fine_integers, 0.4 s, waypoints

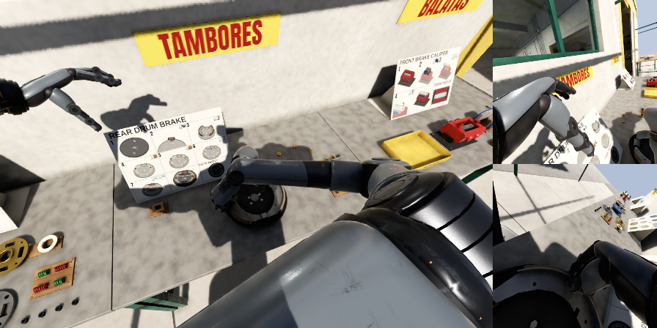R 426 -152 80, 1 -11 -99, 1 99 -11, 1, tips 17 37 124, 24 54 124, 6 54 124, -13 42 57. L 640 36 469, -12 -62 -78, -60 67 -44, 96, tips 17 13 122, 29 -106 123, 6 -107 125, -18 -107 121. Camera 114 -38 783, 51 -31 -81, -52 -85 0
42599,-15220,8004,135,31278,-1744,77,1674,3691,12354,2415,5436,12413,560,5399,12431,-1348,4207,5700,63985,3580,46854,8015,-25693,8371,9600,1692,1270,12194,2906,-10599,12348,560,-10690,12459,-1799,-10700,12100

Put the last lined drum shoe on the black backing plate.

42543,-15214,7567,225,31201,-1824,0,1967,6013,11411,2315,4333,11975,560,4329,11893,-1326,4130,5752,63922,3589,46890,8013,-25698,8376,9600,1684,1261,12196,2905,-10594,12350,560,-10686,12460,-1800,-10704,12098
